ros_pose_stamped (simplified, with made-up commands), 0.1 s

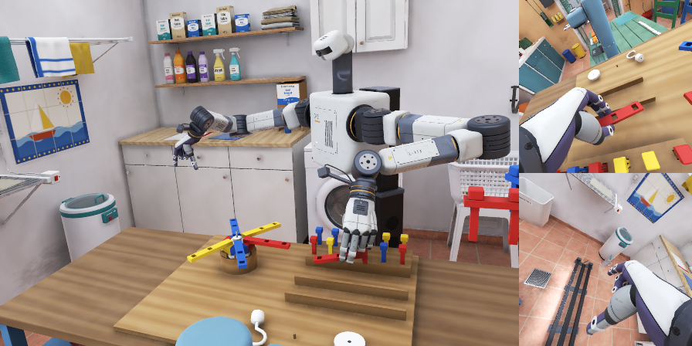R 582 -339 152, 3 2 -100, 51 -86 0, 72, tips 16 -12 123, 15 105 123, 6 43 75, -10 40 66, -22 39 59. L 390 518 86, 15 -12 -98, -56 -83 1, 16, tips 15 -32 124, 23 -64 125, 6 -63 125, -10 -40 62, -21 -40 55. Base. Camera 901 1292 570, -35 -89 -28, -92 38 -8
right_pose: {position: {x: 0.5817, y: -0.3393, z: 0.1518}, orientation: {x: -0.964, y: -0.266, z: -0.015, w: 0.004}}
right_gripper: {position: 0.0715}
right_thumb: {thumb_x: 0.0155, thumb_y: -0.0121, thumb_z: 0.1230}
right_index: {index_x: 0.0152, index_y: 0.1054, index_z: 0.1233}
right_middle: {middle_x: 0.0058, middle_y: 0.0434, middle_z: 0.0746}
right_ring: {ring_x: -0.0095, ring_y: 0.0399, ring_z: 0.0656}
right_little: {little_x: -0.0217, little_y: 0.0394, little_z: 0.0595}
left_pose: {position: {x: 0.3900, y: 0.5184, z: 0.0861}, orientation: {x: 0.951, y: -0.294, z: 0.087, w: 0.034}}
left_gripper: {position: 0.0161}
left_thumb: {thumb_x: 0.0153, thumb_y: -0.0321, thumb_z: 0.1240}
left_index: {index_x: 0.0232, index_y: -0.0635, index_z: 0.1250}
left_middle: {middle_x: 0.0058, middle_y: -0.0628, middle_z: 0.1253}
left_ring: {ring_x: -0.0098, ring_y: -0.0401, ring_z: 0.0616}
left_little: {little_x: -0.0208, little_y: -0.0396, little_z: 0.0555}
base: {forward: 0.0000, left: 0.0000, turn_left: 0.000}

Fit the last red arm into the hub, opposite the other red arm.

right_pose: {position: {x: 0.5824, y: -0.3393, z: 0.1513}, orientation: {x: -0.964, y: -0.266, z: -0.015, w: 0.004}}
right_thumb: {thumb_x: 0.0154, thumb_y: -0.0125, thumb_z: 0.1233}
right_index: {index_x: 0.0152, index_y: 0.1055, index_z: 0.1233}
right_middle: {middle_x: 0.0057, middle_y: 0.0434, middle_z: 0.0748}
right_ring: {ring_x: -0.0095, ring_y: 0.0398, ring_z: 0.0656}
right_little: {little_x: -0.0213, little_y: 0.0394, little_z: 0.0589}
left_pose: {position: {x: 0.4353, y: 0.4722, z: 0.1279}, orientation: {x: 0.944, y: -0.311, z: 0.102, w: 0.038}}
left_gripper: {position: 0.0014}
left_thumb: {thumb_x: 0.0170, thumb_y: -0.0487, thumb_z: 0.1185}
left_index: {index_x: 0.0222, index_y: -0.0559, index_z: 0.1223}
left_middle: {middle_x: 0.0055, middle_y: -0.0543, middle_z: 0.1222}
left_ring: {ring_x: -0.0098, ring_y: -0.0401, ring_z: 0.0587}
left_little: {little_x: -0.0207, little_y: -0.0395, little_z: 0.0535}
base: {forward: -0.0002, left: 0.0001, turn_left: 0.000}
